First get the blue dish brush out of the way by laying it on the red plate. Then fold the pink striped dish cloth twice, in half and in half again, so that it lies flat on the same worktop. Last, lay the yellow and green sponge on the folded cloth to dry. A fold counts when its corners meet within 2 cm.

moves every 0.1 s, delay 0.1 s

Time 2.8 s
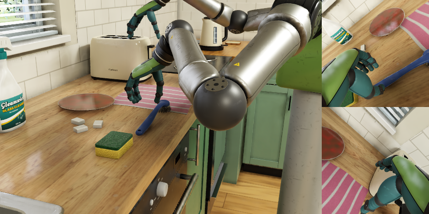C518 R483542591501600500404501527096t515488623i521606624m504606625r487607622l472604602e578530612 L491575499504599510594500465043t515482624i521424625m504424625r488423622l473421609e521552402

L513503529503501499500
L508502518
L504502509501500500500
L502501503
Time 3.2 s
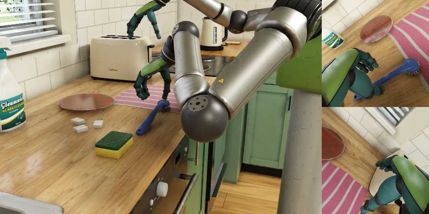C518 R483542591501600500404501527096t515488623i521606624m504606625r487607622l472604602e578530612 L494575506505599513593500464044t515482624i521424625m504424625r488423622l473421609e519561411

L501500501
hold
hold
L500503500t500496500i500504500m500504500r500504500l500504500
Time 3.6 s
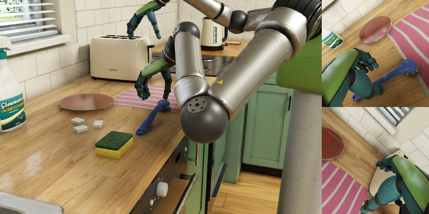C518 R483542591501600500404501527096t515488623i521606624m504606625r487607622l472604602e578530612 L495575506505599513593500464044t515482624i521424625m504424625r488423622l473421609e519561411

L500508500t501493499i500503500m500501500
L500515501500501500500t500498500i500501500m500501500r500502500l500501500
L500520502t500496500i500502500m500501500r500501500l500501500
L500522502t501488498i500507499m500504500
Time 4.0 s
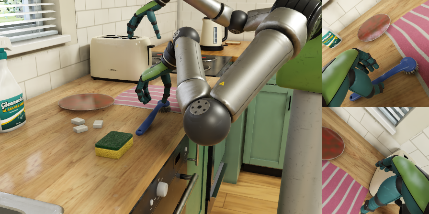C518 R483542591501600500404501527096t515488623i521606624m504606625r487607622l472604602e578530612 L495581507505599513593500463037t515478624i521426625m504426625r488426622l473424609e521563410

L500522502t500499500i500501500m500500501
L500517501t500504500m500501500
L500510501
L500505500t500504501
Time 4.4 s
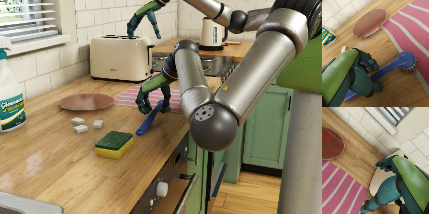C518 R483542591501600500404501527096t515488623i521606624m504606625r487607622l472604602e578530612 L495589507505599513593500463034t515477624i521428625m504428625r488427622l473425609e524565409

hold
hold
Lt500497500i500502500m500502500r500503500l500502500
Lt500494500i500504500m500504500r500505500l500505500
Li500504500m500504500r500505500
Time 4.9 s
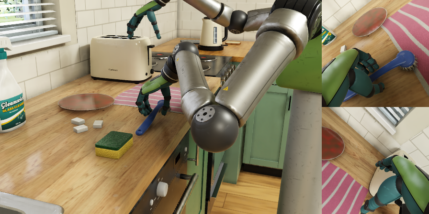C518 R483542591501600500404501527096t515488623i521606624m504606625r487607622l472604602e578530612 L495589507505599513593500463031t515476625i521430625m504430625r488429622l473427609e524565409

Lt500495500i500504500m500504500r500505500l500505500
Lt500495500i500504500m500504500r500505500l500505500
Lt500495500i500504500m500504500r500505500l500505500
Lt500495500i500504500m500504500r500505500l500505500
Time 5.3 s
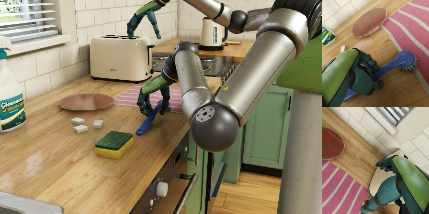C518 R483542591501600500404501527096t515488623i521606624m504606625r487607622l472604602e578530612 L495589507505599513593500463020t515470625i521435625m504435625r488436622l473433609e524565409

Lt500495500i500504500m500504500r500505500l500505500
Lt500495500i500504500m500504500r500505500l500505500
Lt500500499i500504500m500504500r500500499l500505500
Lt500497499i500501500m499500500r500501499
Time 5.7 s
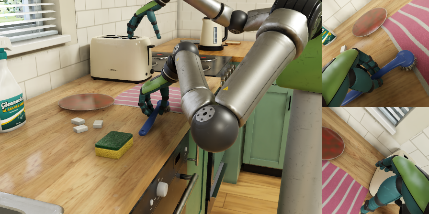C518 R483542591501600500404501527096t515488623i521606624m504606625r487607622l472604602e578530612 L495589507505599513593500463014t515468625i521438626m504439625r487439622l473440609e524565409

Lt501486496i500505498m500501499r500502499
Lt502475491i499509496m500504498
Lt503470488i499514495m501507497r500503499
Lt502473488i499515494m501508497r501504499
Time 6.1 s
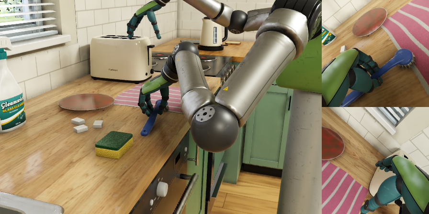C518 R483542591501600500404501527096t515488623i521606624m504606625r487607622l472604602e578530612 L495589507505599513593500463011t516464624i520438625m504438625r487440621l473441609e524565409

hold
Lt501475489i500516494
hold
Lt500475489r500503499
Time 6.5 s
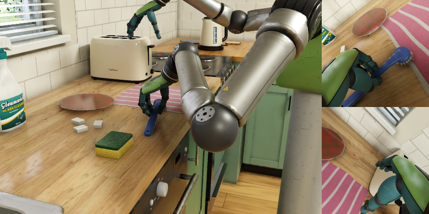C518 R483542591501600500404501527096t515488623i521606624m504606625r487607622l472604602e578530612 L495589507505599513593500463010t517463624i521438625m505439625r488441621l473441609e524565409

L499499500
L497495501
L495489503
L490479506
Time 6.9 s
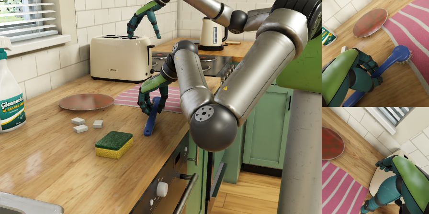C518 R483542591501600500404501527096t515488623i521606624m504606625r487607622l472604602e578530612 L493587508505599513593500464008t517462624i521439625m505440625r488441621l473441609e523565410

L483471509
L475470513t497484494i499511497m500505498
L468475517
L461486521500501500500t497480492i500513496m500506497
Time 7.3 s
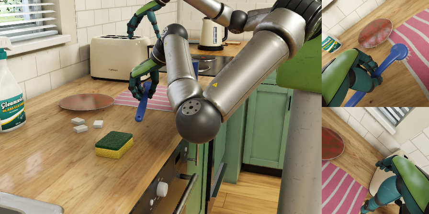C518 R483542591501600500404501527096t515488623i521606624m504606625r487607622l472604602e578530612 L484575513505599513593500463009t517463624i520439625m504440625r488441621l473442609e514564420

L455496523t498477490i500514495m500507497
L453502524t499476489
L453504525
L451504526e485495532
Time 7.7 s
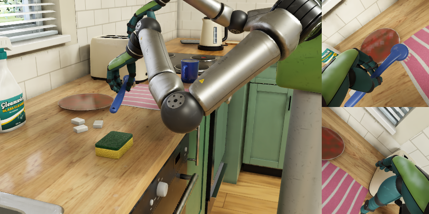C518 R483542591501600500404501527096t515488623i521606624m504606625r487607622l472604602e578530612 L464575524506599513593499462008t517463624i521440625m504440625r488441621l473442609e508564435

L452505525
L451505525
L453505524
L457504521
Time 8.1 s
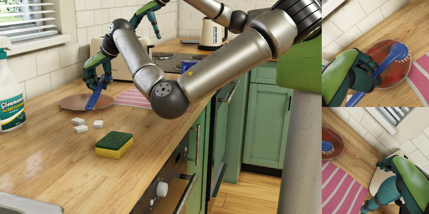C518 R483542591501600500404501527096t515488623i521606624m504606625r487607622l472604602e578530612 L443576535506599513593499462008t517462624i521440625m504440625r488441621l473442609e502560450

L463504518t498477490r500504499
L474503513
L485502508500500501500
L493501503
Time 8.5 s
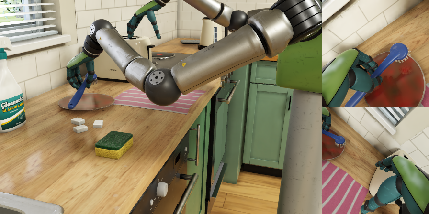C518 R483542591501600500404501527096t515488623i521606624m504606625r487607622l472604602e578530612 L432577541506599513593499462008t517462624i521440625m504440625r487441621l473442609e499557460

hold
L500500500500500501500
Lt497477490
L500501500
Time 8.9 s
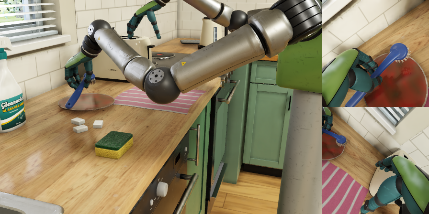C518 R483542591501600500404501527096t515488623i521606624m504606625r487607622l472604602e578530612 L431577542505599513592500462008t517462624i521440625m504440625r487441621l473442609e499557460

L500505499500503500500
L501510498500506500500
L501515496501509500500
L502519496501511500500r501505498
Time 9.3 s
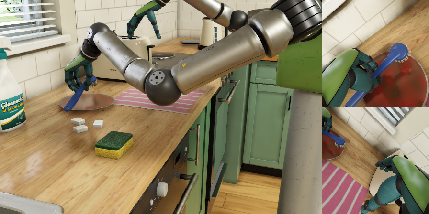C518 R483542591501600500404501527096t515488623i521606624m504606625r487607622l472604602e578530612 L431581541506599513589500454008t516463624i521440625m504440625r487441621l473442609e500558458

L502517497500510500500
L501512498500508500500t497483493i499510496m500505497r501504499
L500507498t499494498i500504499m500502499r500501500
Lt500501500i501500500m500499500r500499501l500499500
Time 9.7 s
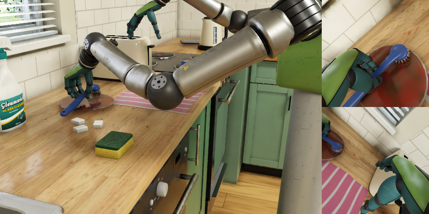C518 R483542591501600500404501527096t515488623i521606624m504606625r487607622l472604602e578530612 L432587540508599512583500444004t515460623i521441624m504442623r488442621l473441609e501560456

L500499500500500500500t501504501i500497501m500496501r499498500l500498500
Lt501506501i500496500m500495501r500496500l500498500
Lt500504500i500496500m500496501r500496500l500497500
Lt500508500i500494500m500494500r500493500l500493500
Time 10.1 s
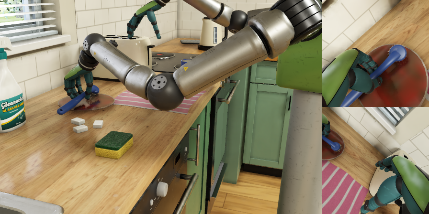C518 R483542591501600500404501527096t515488623i521606624m504606625r487607622l472604602e578530612 L432587540508599512583500444014t516466624i521437625m504437625r487439621l473439609e501560456

Lt500511500i500491500m500493500r500492500l500489500
Lt499508500m500495500
Lt499505501i500496501m500498501
Li500501501
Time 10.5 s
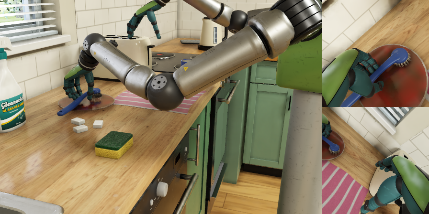C518 R483542591501600500404501527096t515488623i521606624m504606625r487607622l472604602e578530612 L432587540508599512583500444031t515475624i521428625m504431625r487431621l473428609e501560456

hold
hold
hold
R501502500t500502501i500498501m500497500r500497500l500498501 L500496500t500501500i500499500m500498500r500498501l500498500
R503505501t500508501i500492501m500492500r500492500l500494503 L500490500t500507500i500493500m500493500r500492501l500493500
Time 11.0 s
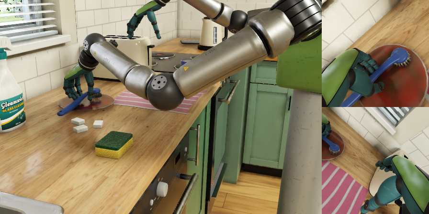C518 R483542591501600500404501527096t515488623i521605624m504606625r487606622l472604603e578530613 L432586540508599512583500444031t515476625i521430626m504430625r487430621l473428609e501559456

R506511501500501500500t500511501i500489501m500488500r500488500l500492504 L501480500t500512500i500488500m500487500r500487500l500491500
R509516502500502500500t500512500i500487500m500488500r500488500 L504473501t500516500i500484500m500484500r500486500l500487500
R513521502500502500500t500509500i500493500m500494500r500494500l500495502 L515475503499498500500r500489500
R515526502500502500500t500512501i500494501m500497500r500494500l500494503 L528483505498497501500
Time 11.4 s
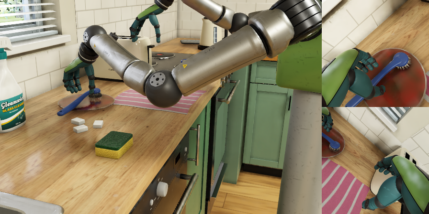C518 R486547591500600500404500528076t515501624i521592625m504593625r488593622l472596606e582535615 L433578540507599512583500445059t515490625i521416626m504416626r487416622l473415610e499557456

R517529503500502500500t500503500i500498500m500498500r500498500l500494502 L539493506497496501500l500498500e504505492
R519532503500502500500t500505500m500499500r500496500 L547500508496495501500l500498500
R519532503500503500500t501519498i500491500m500494500 L550503508496495502500
R518532503500503500500t500499500i500499500m500498500 L550504509496495502500l500499500
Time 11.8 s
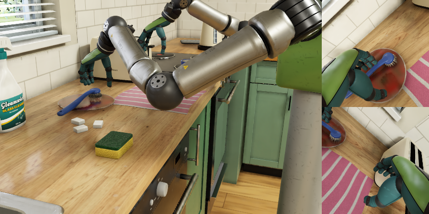C518 R494560593500600500405500531066t515509625i521588626m504591625r488589622l472590609e590544618 L451575543504600507587500451066t515494625i521412626m504412625r487413622l473411609e502561454

R519532502500503500500m500497500 L550504508496494501500
R519533502 L550503509496494501500
R518530503500502500500e521514506 L549505508496495501500
R516527503499503500500 L546508505497495501500
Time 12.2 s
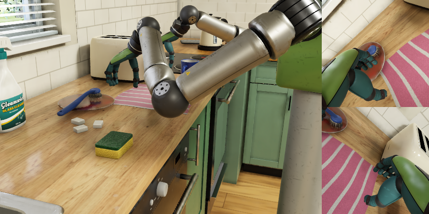C518 R502574593500600500406500535065t515507625i521587626m504587625r488588622l472590609e600552620 L472576545501600502591500459066t515494625i521412626m504412625r487412622l473410609e505566457

R513523502 L539512501
R510518501500501500500 L529515496
R507512501 L519513495
R504507501500501500500 L511509497
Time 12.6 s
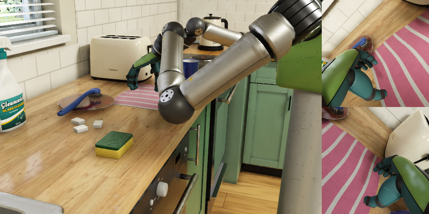C518 R507583594500600500407500538065t515507625i521587626m504587625r488588622l472590609e606556621 L488582545500600501592500462066t515494625i521412626m504412625r487412622l473410609e509571457

R502503500 L505505499
L501501499499500500500
R500500500
hold
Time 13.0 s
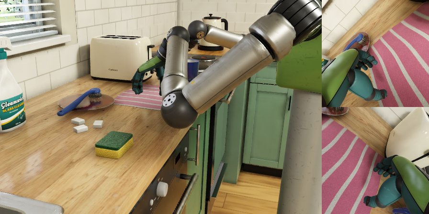C518 R508584594500600500408500538065t515507625i521587626m504587625r488588622l472590609e606557621 L490583544500600500593500462066t515494625i521412626m504412625r487412622l473410609e509572457

R499501500 L500501500
R500504500 L500505500
R500509500 L499509501
R500515500 L499514501
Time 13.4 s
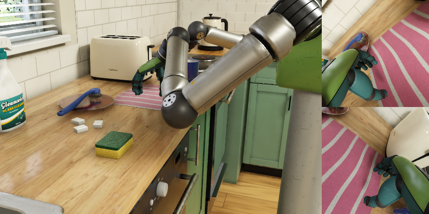C518 R508586594500600500408500538065t515507625i521587626m504587625r488588622l472590609e606557621 L489585544500600500593500462066t515494625i521412626m504412625r487412622l473410609e510572456

R500518500 L499518501
R500515500 L499516500
R500512500 L500512500
R500508500 L500508500
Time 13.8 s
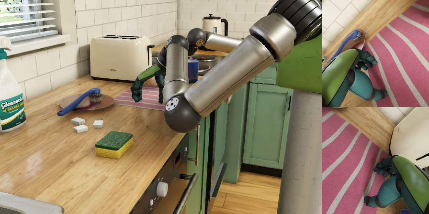C518 R508593594500600500408500538065t515507625i521587626m504587625r488588622l472590609e608560620 L489592544500600500593500462066t515494625i521412626m504412625r487412622l473410609e512574455

R500505500 L500505500
R500504500 L500504500
R500504500 L501504500i500500499
R500505500 L500505500t500499500i500498499m500501500r500501500l500502500
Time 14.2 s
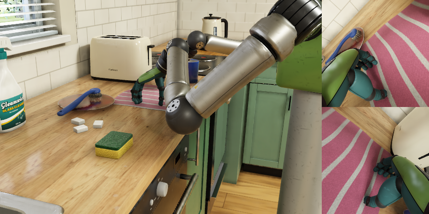C518 R508594594499600500408500538066t515506624i521587626m504587625r488588622l472590609e608561619 L489593544499600500593501462066t515494625i521412626m504412625r487412622l473410609e513575454

Rt500502500i500498500m500497500r500497500l500495501 Lt501491500i500503500m500503500r500504500l500505500
Rt500505500i500496500m500495500r500495500l500493501 Lt501482499i500508501m500506500r500505500
Rr500495500 L500504500t501476498i499511500m500507500
Ri500496500m500495500r500495500l500496500 Lt501479497i499511499m500508499r500504500l500503500
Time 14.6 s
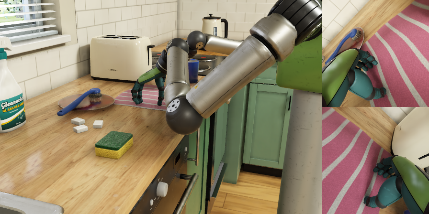C518 R508594594500600500408500538062t515507624i521584626m504584625r488583622l472583610e608561619 L489593545500600500593500462049t515481624i521417626m504417625r487417622l473415609e512575454

Rt500505500i500496500m500495500r500495500l500496500 L500504500t501483496i500513498m500510499r500508500l500507500
Rt500505500i500495500m500495500r500495500l500496500 Lt501488497i500513498m500511499r500510500l500510500
Rt500505500i500495500m500495500r500495500l500496500 Lt501491498i500512499m500510500r500510500l500509500
Rt500506500i500495500m500495500r500495500l500496500 L500504500t500493499i500509499m500507500r500508500l500508500
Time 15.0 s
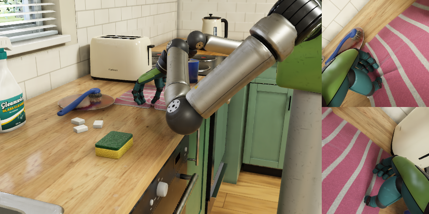C518 R508594594500600500408500538055t514508624i521579626m504578625r488577622l472578609e608561619 L489593545499600500593501462016t517462620i521431624m504431624r487429622l473426609e513575454

Ri500495500m500495500r500495500l500496500 Lt500494499i500508499m500506500r500506500l500506500
Rt501506500i500494500m500495500r500495500l500496500 L501504499t500494499i500508499m500506500r500506500l500506500
R501504501t501506500i500494500m500495500r500495500l500496500 Lt500495499m500505500r500505500l500505500
Rt501506500i500494500m500495500r500495500l500496500 L501504499t500496499i500506500m500504500r500505500l500505500
